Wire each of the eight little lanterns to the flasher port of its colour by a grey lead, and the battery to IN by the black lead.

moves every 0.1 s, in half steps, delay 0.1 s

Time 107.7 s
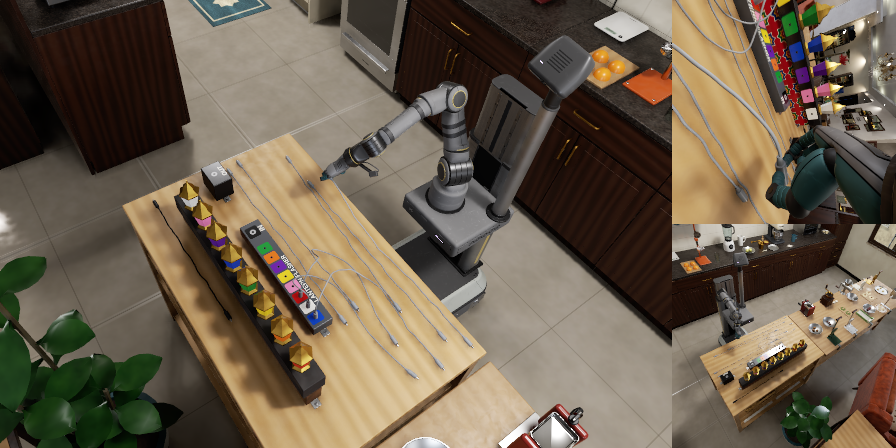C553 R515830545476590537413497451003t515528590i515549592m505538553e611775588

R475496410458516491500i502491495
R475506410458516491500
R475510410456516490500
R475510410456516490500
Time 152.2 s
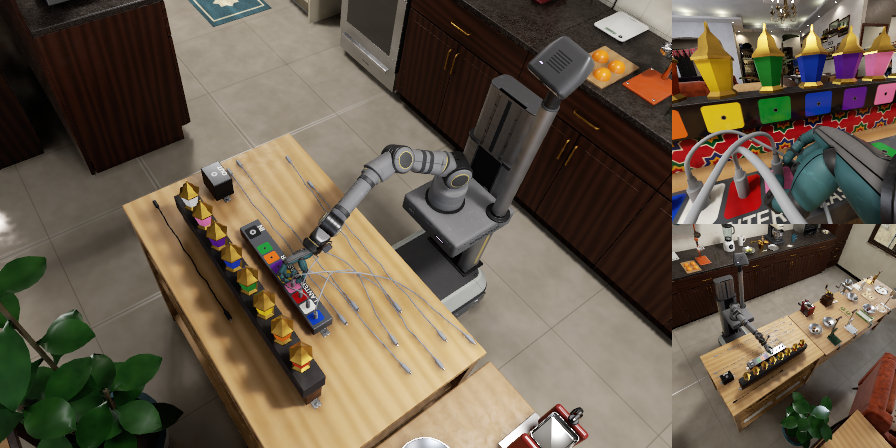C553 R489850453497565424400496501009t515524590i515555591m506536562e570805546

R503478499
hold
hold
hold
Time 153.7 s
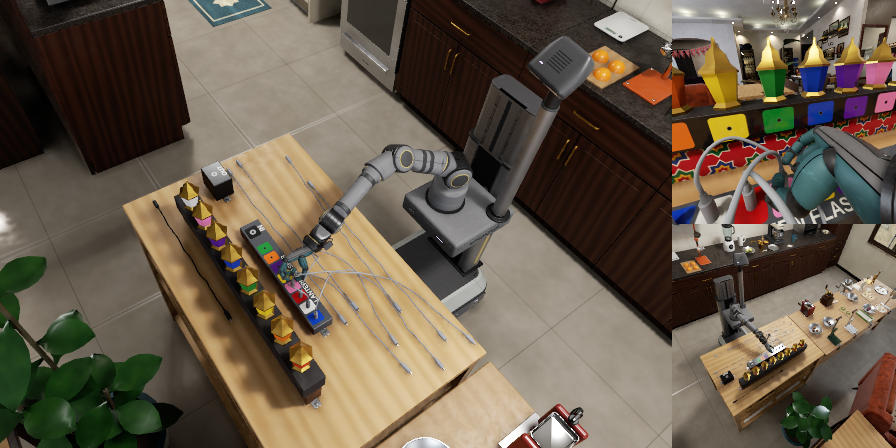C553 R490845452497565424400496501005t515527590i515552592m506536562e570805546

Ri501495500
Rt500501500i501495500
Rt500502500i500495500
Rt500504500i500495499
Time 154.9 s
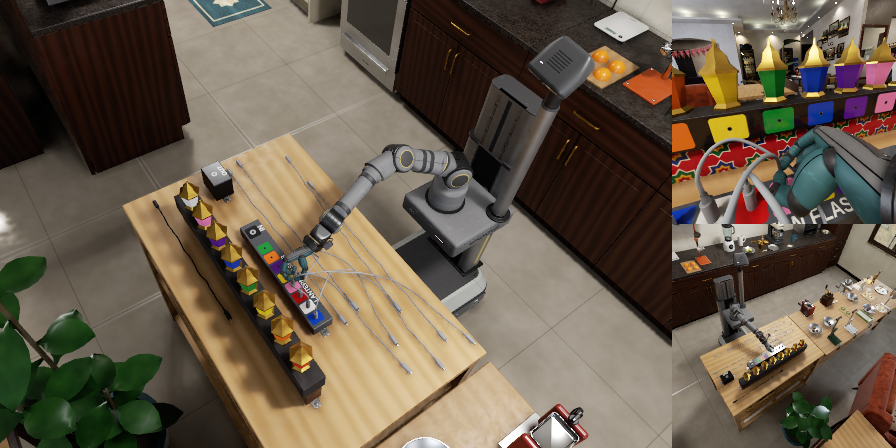C553 R490845452497565424400496501000t514530591i516545592m506536558e570805546

Rt501508496i501493495
Rt501509495i501491494m500500497
Rt501508496i501492495
Ri498493496m500501498
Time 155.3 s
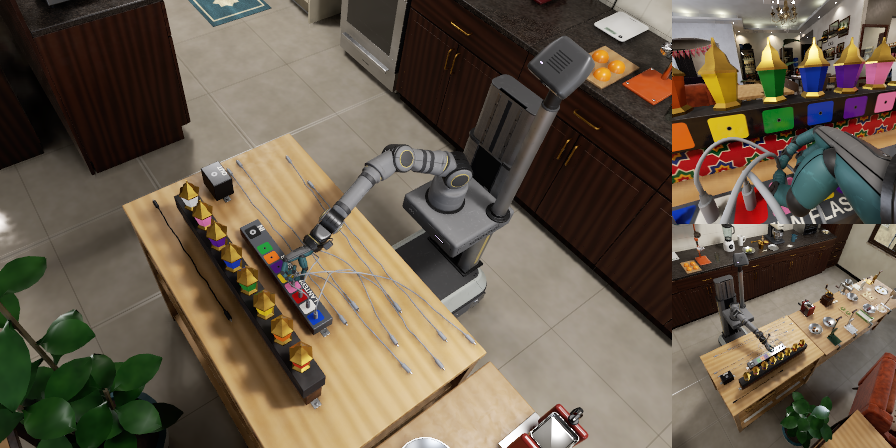C553 R490845452497565424400496501000t515530591i519544592m506536555e570805546

Rt501509496i498493496
Rt501508496i499493496m500501500
Rt501504498i500499498m500500504
Rt500498499i498506499m500499508
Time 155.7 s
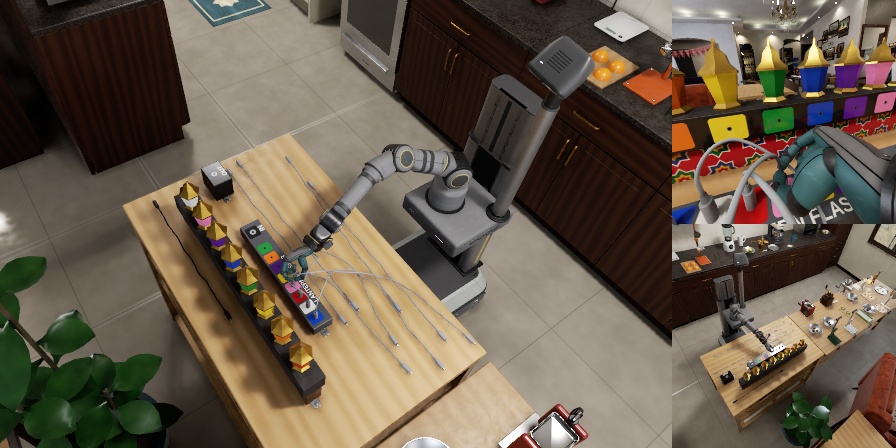C553 R490845452497565424400496501000t515530591i518544592m506537553e570805546

Rt500497500i496509500
Rt500496500i498508500m500500505
Ri498504500
Ri499501500
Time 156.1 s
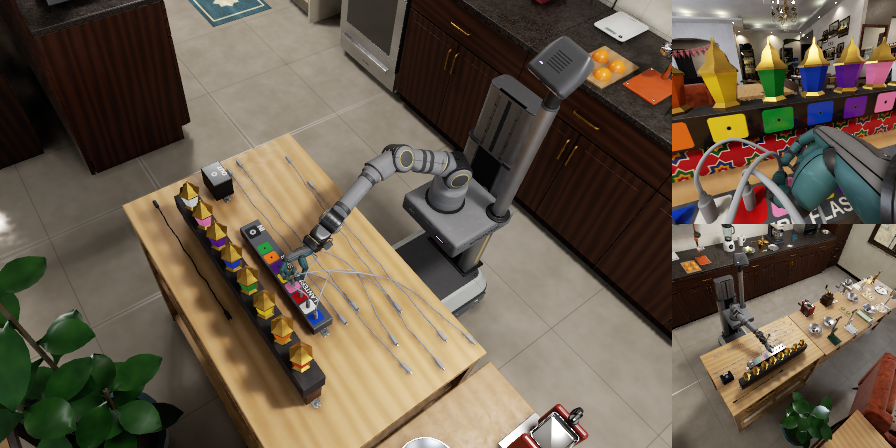C553 R490845452497566425400496501003t515528590i516550592m506536560e570805546

hold
R500502500
R500506500
R500508500
hold
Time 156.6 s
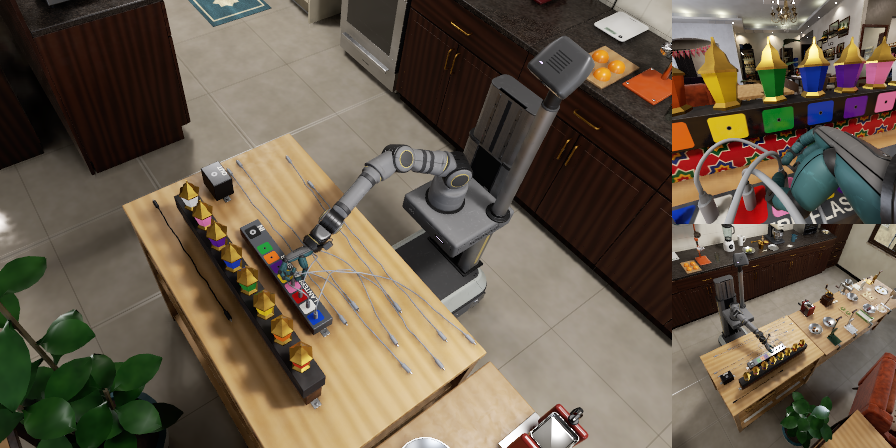C553 R490846452497565424400496501006t515526590i515553592m506537562e570805546

hold
hold
R499500502t500503500i501497500
Rt500505500i501495500
hold
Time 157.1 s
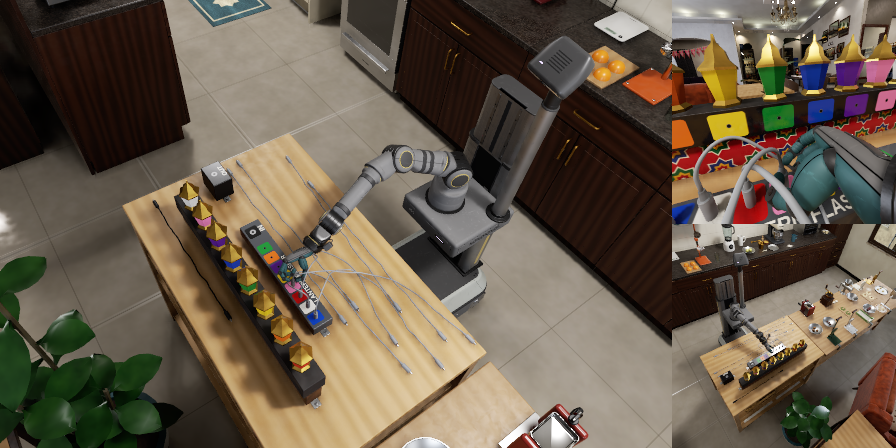C553 R490846452497565424400496501006t515526590i515553592m506537562e570805546

Ri500495500
Rt500501499i500497498
Rt500507496i501491495m500500498
Rt501513492i503487491m500500497
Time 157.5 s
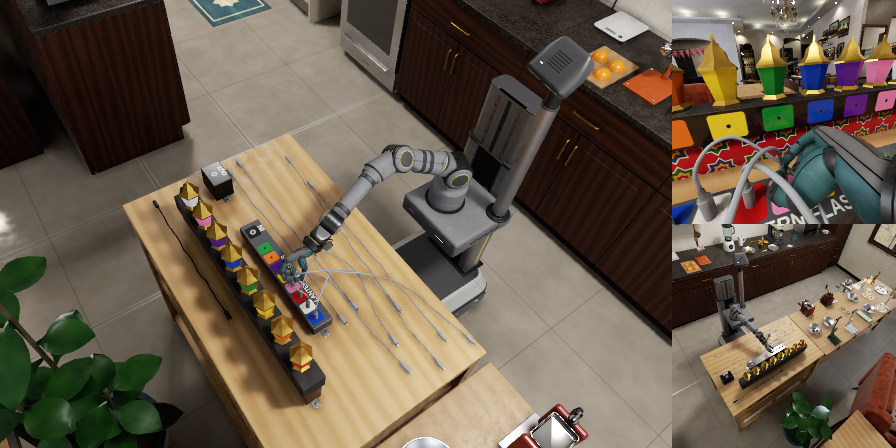C553 R490846452497565424400496501002t515529591i515549593m506537562e570805546

Rt501513493i503488493
Rt501509496i502491496m500500497
Rt500507496i501493496
Rm500500497
hold
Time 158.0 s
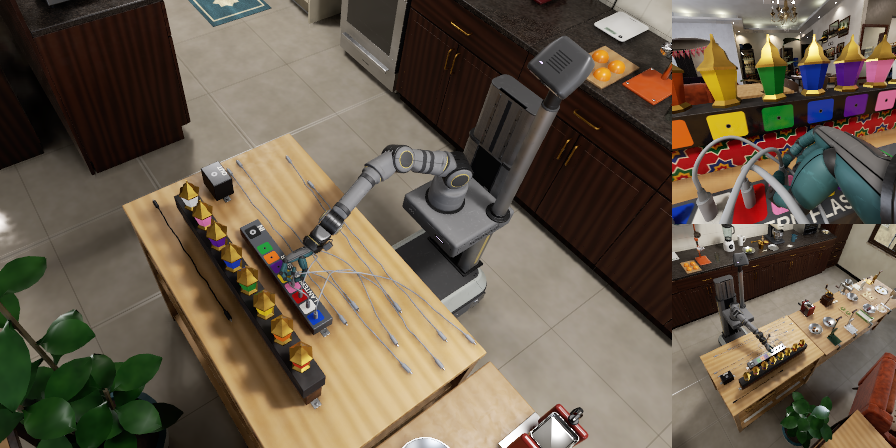C553 R490846452497565424400496501002t515528591i515548592m506537558e570805546

Rm500500497
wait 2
Rt501511494i502490494m500501499
R501500503t501515492i503487492
Rm500501499
hold
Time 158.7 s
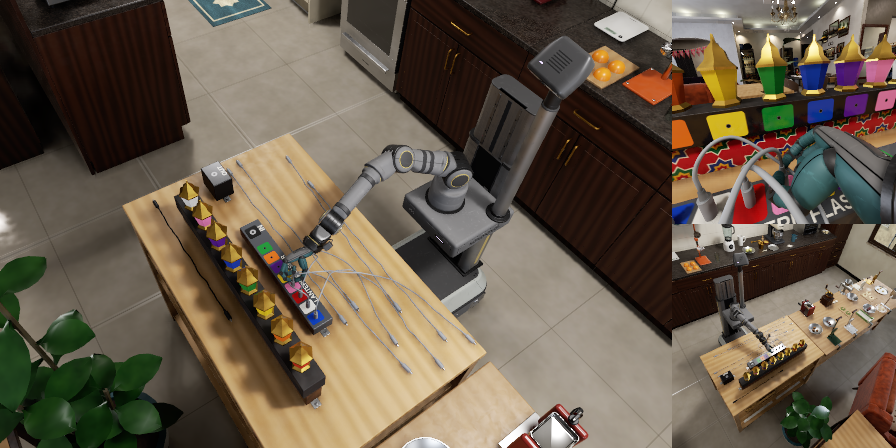C553 R490846452497565424400496501002t515528591i515548592m506537554e570805546

R501502503
R499504502t502518490i504484490
R499508502t502520487i504482487
R500512500t503523485i505480485
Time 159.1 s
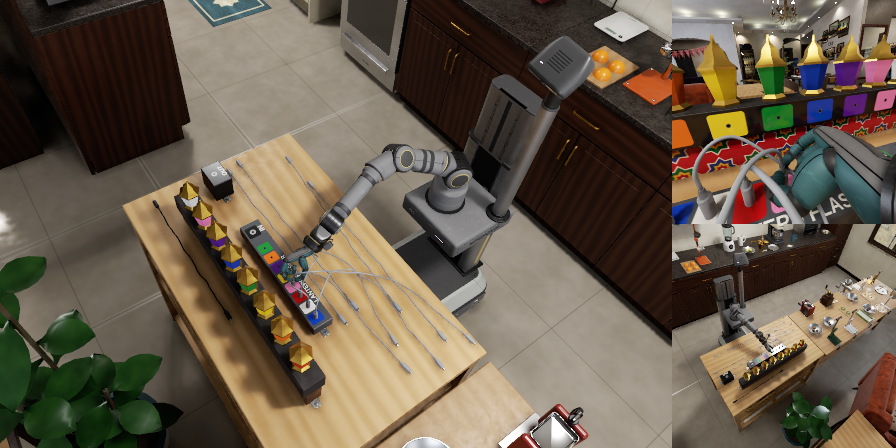C553 R490846453497565424400496501002t515528591i515548592m506538553e570804546

R500514500t503525482i505478482
R500514500t503521484i504481485
R500516500t503522483i505480484
R500514500t499496502i500499502m499499509
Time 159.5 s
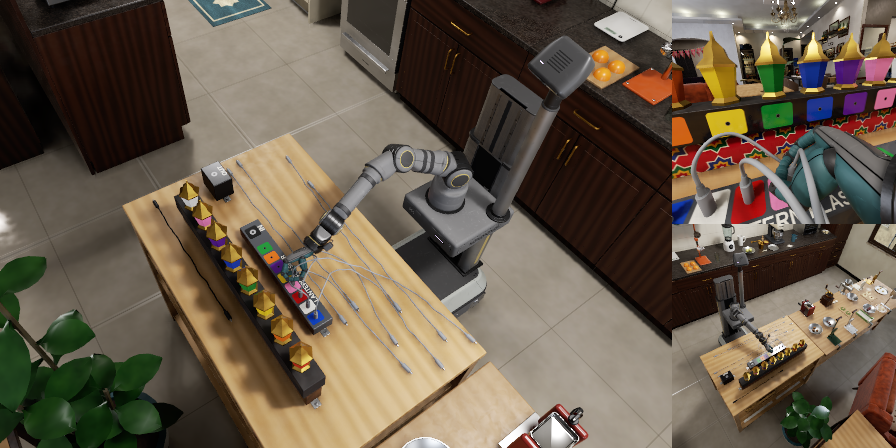C553 R490848453497565424400496501000t516534588i517543589m506538553e570805546

R499512502i500497501
Rt500505498i501496498
Rt502517490i503487490m500500503
Rt504526481i505480480m500501500
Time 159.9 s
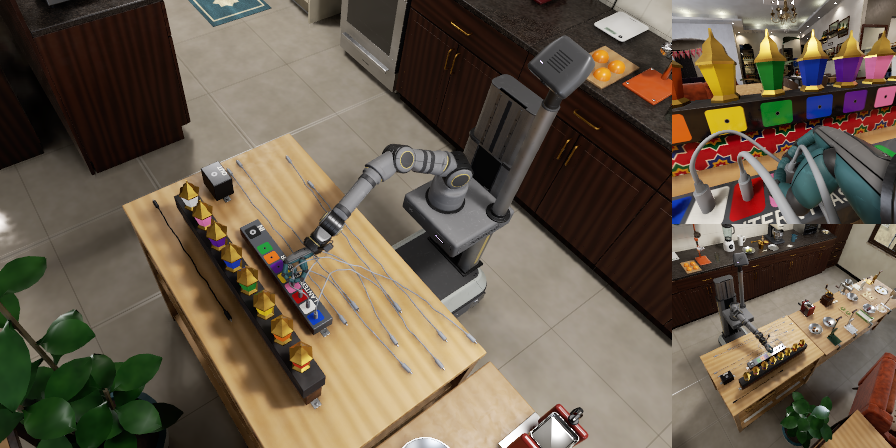C553 R490849453497565424400496501000t515531590i516542591m505536558e570805545

Rt505526478i505478478m501500498
Rt505526478m500500498
R498508499m500500498
R499508497m500500498
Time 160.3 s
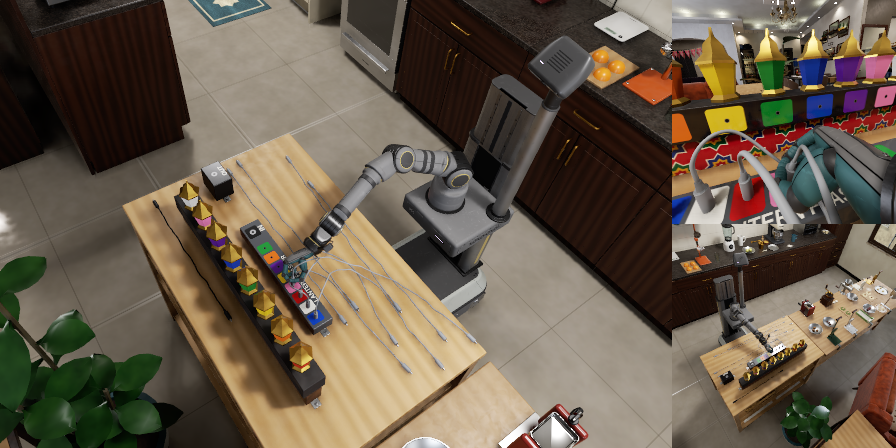C553 R490849453497565424400496501000t515534590i517541591m505537556e570805545

R499508493t505526478i506478477m500500498
R499506493m500500498
R500506491
R500506491t505526477
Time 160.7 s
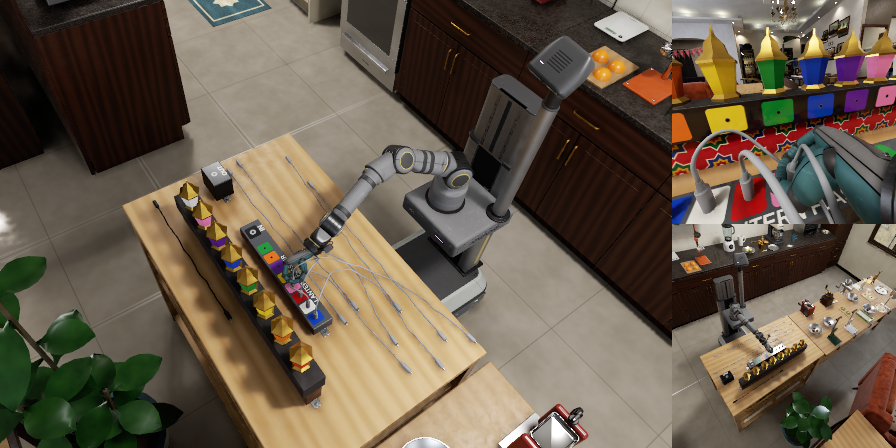C553 R490849452497565424400496501000t515534590i516541591m505538554e570805545

R501506489500500500500
R499506488
R500504491
Rt505526477
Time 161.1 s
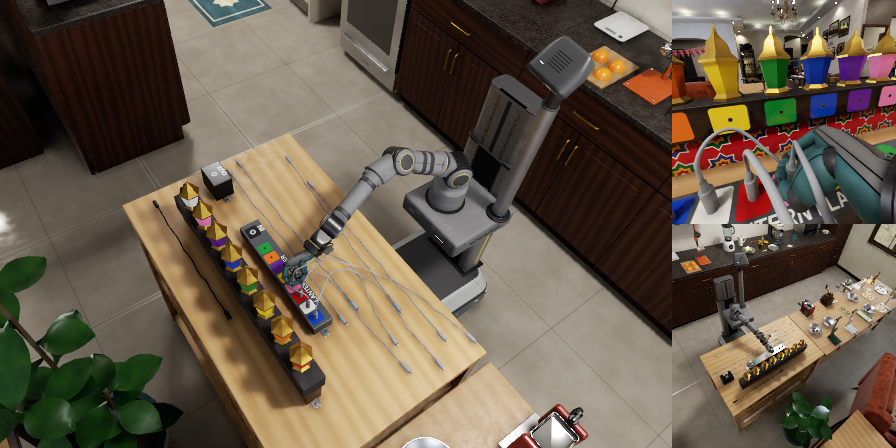C553 R490850450497565425400496501000t515535590i516541591m505538552e570806544

hold
Ri506477476
Rt504524481i505479480
Rt503521485i504482484
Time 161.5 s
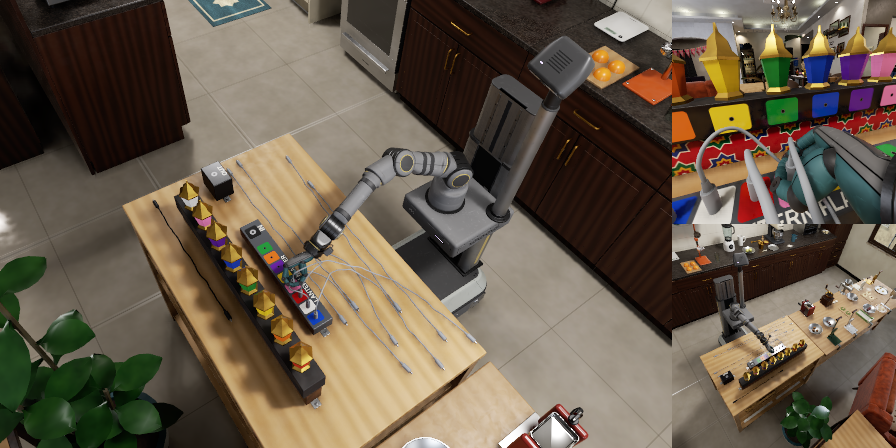C553 R490850450497566425400496501000t515535591i516541591m505538552e570806543

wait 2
Rt503518487i504484486
Rt501507494i501495494m500498503
Rt500494499i499509499m500500505
Rt499488500i498514500m500499506
Rm500500506
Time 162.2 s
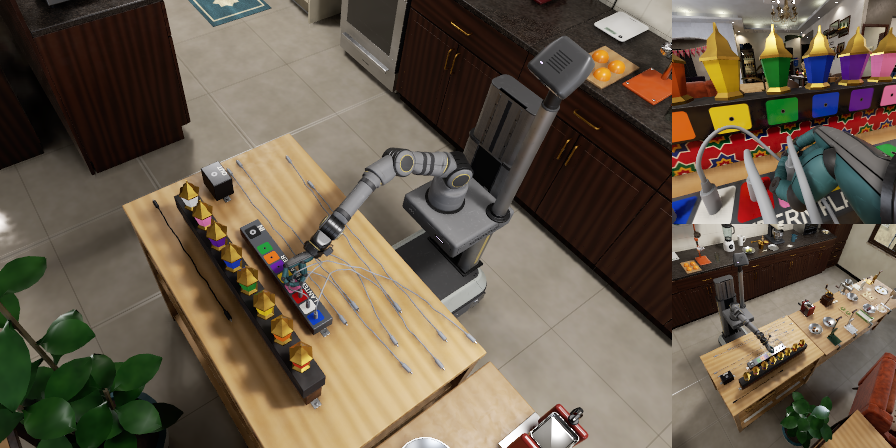C553 R490850450497566425400496501000t515534590i517543591m505537554e570806543

Ri498509500m500500505
Rt500497500m500500504
Ri499501500m500501505
R498498504i500499500m500500505
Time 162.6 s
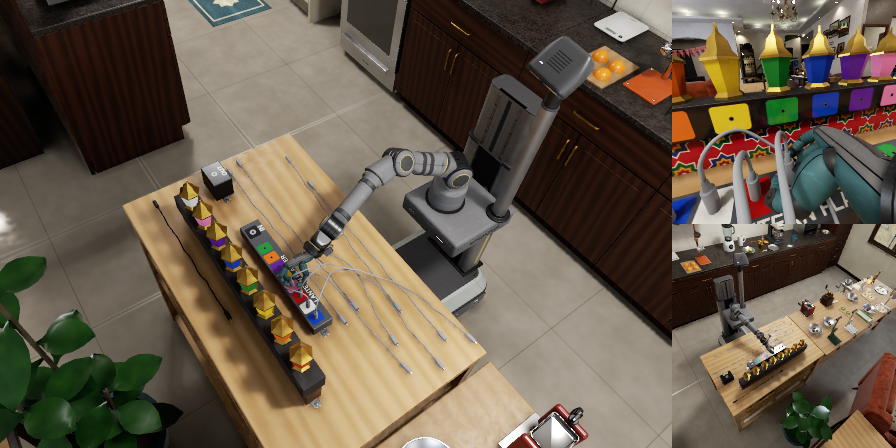C553 R490850450497566425400496501011t514523591i514557591m505537561e570806543

R497496510m500500504
R497496514m500499500
R497494519
R499496515
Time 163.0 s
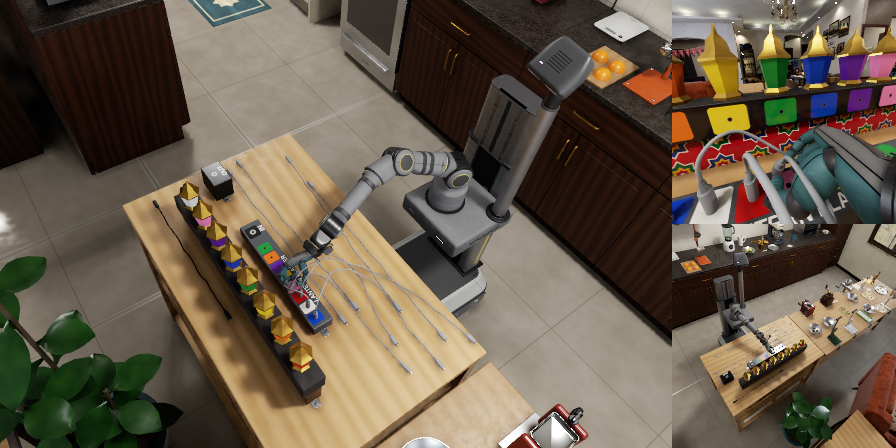C553 R490850451497566425400496501011t514523590i514556591m505537565e570806544

R499496511m500500499
Rm500500499
hold
Rm500500499
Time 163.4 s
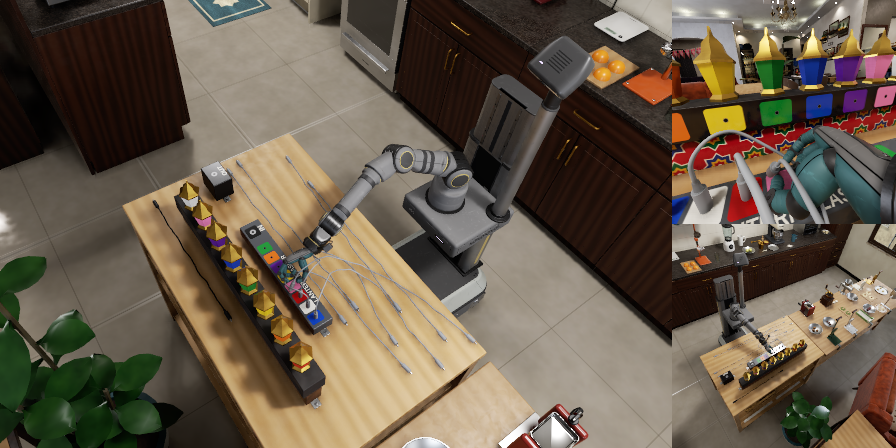C553 R490849453497566425400496501010t514523590i515556591m505536564e570805546

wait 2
R501498498493500501500t500498500i500502500
R502498496488500501500
R503498495482500500500
R502498496482500500500
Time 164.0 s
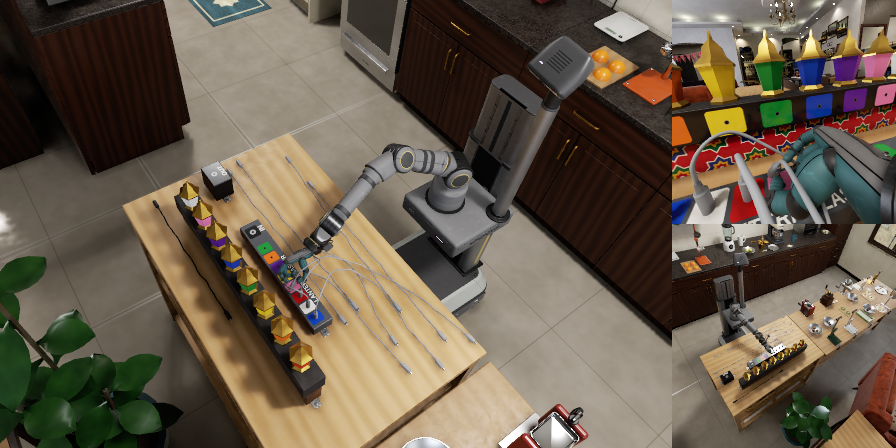C553 R490849452496562422400496501012t514522590i515557591m505536563e570804545

R503498495480498499500
R503498495480498499500
R503498495480498499500
R503498495482500500500e516488477
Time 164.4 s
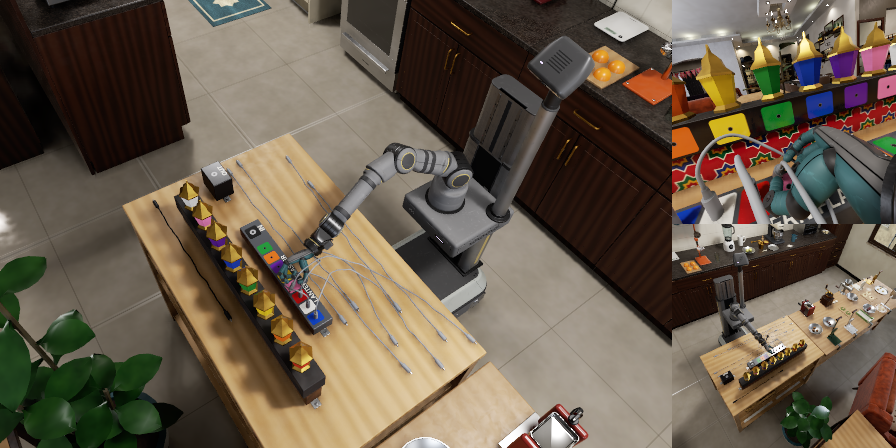C553 R490848451497553415400496501013t514522590i515558591m505536563e571803545

R502496496487500500500
hold
hold
hold
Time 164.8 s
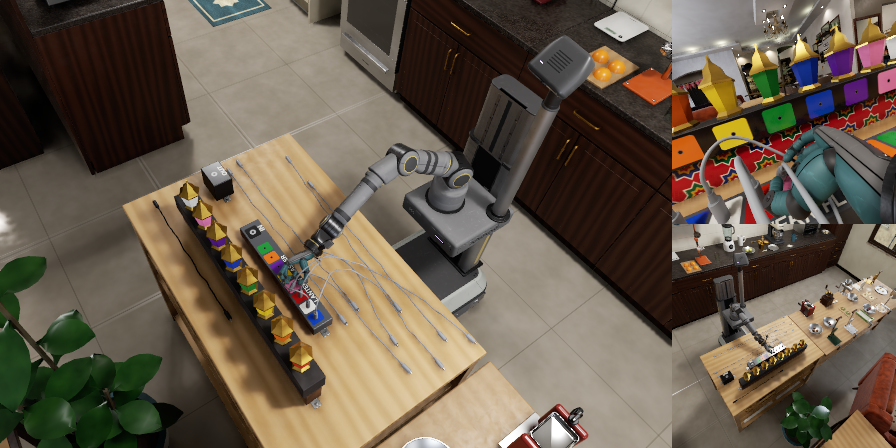C553 R490848450497547412400496501013t514521590i515558591m505536563e573802542

hold
R500502500
R498504499
R498506499
R497506501
R497506501
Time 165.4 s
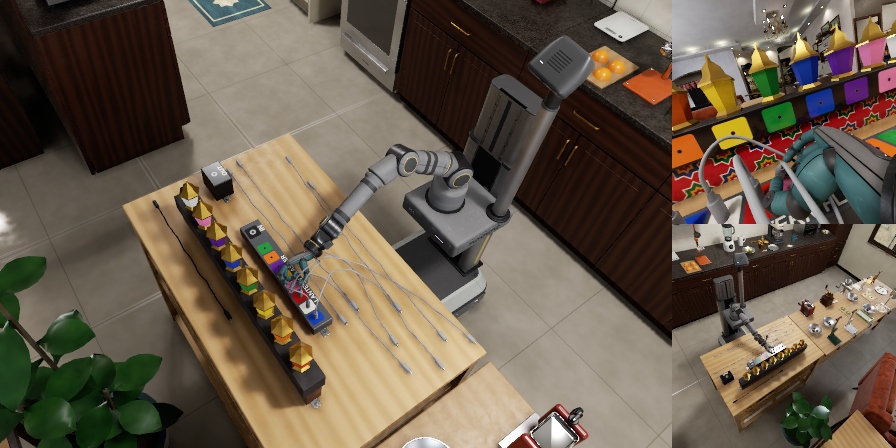C553 R490849450497547412400496501013t514521590i515558591m505536563e573803542

hold
hold
R500498500
hold
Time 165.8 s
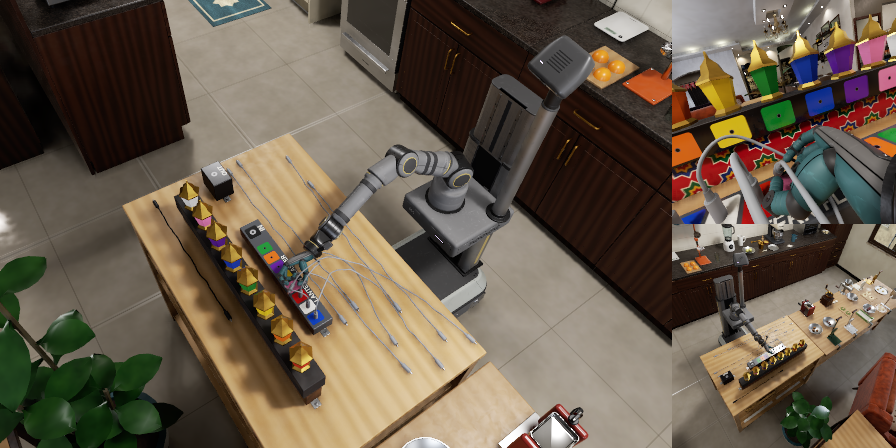C553 R490849450497547412400496501013t514521590i515558591m505536563e572803542

hold
hold
R508514493500492496500
R507504495495488496500
R500496500
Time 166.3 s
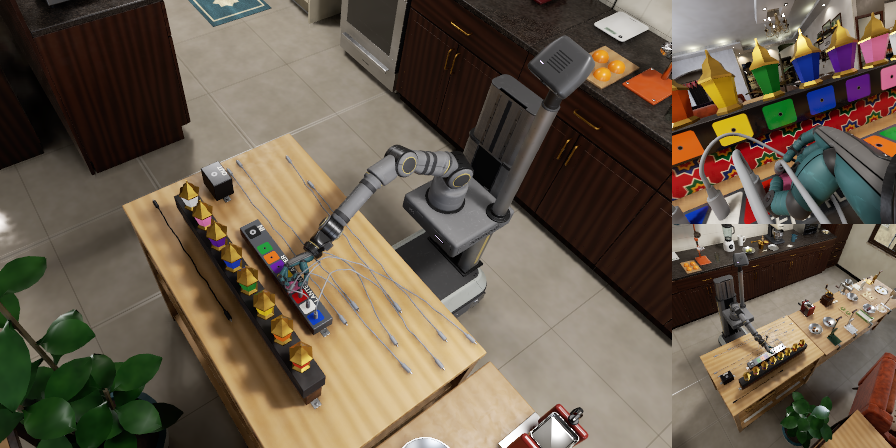C553 R491850449500547412400497499013t514521590i515558591m505536563e572804542

hold
hold
hold
hold
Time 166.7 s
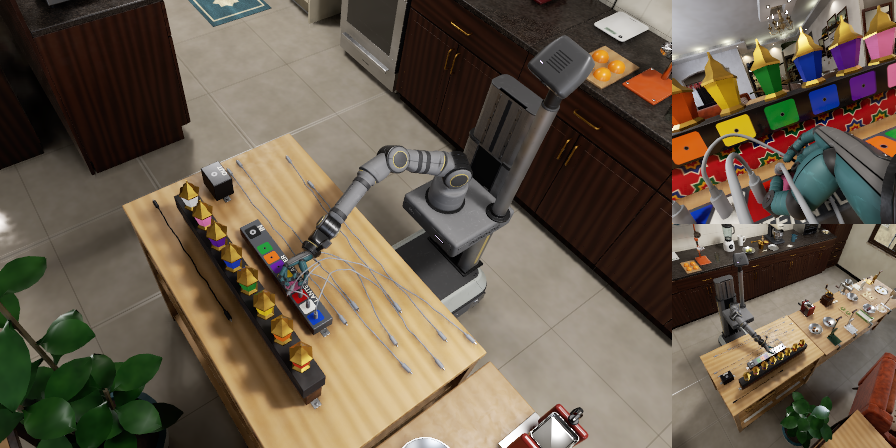C553 R491849450503545411400498496013t514521590i515558591m505536563e567809549

Rt500503500i500497500
Rt500505500i500495500
hold
R500498500i500495500
Ri500495500
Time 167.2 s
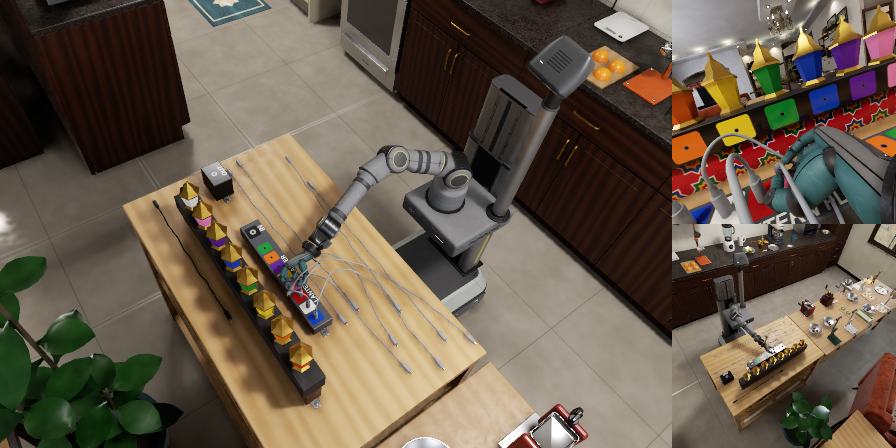C553 R491849450503545411400498496007t514525591i515554591m505536563e567809549

Rt500501500i500495500
Rt500502500i501495500
Rt500503500i500495500
Rt500503500i500495500
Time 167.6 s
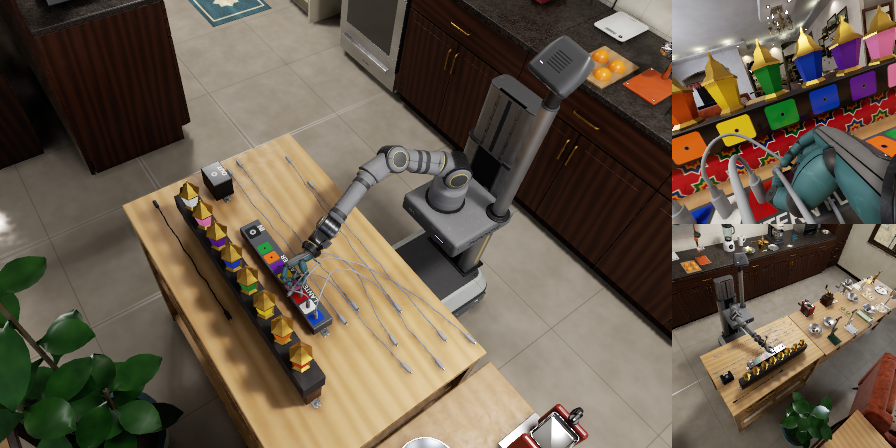C553 R491849450503545411400498496003t514527591i515549592m505536562e567810549

Rt500504500i501495500
Rt500504500i501495499
Rt500499500i500499500
Rt500502498i500497498m500501499
